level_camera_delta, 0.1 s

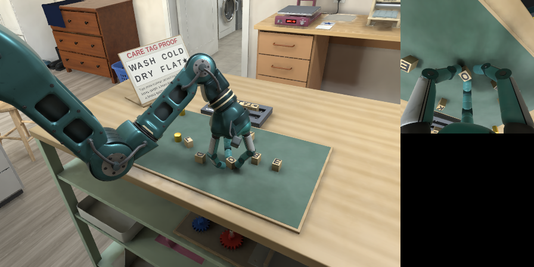R 46 462 569, 0 100 0, -89 0 45, 28, tips 0 -22 152, 20 11 152, -20 11 152. Base. Camera 494, -3 55 83, 100 6 0

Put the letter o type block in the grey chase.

R500500500500500500481t500503498i495497498m506497497
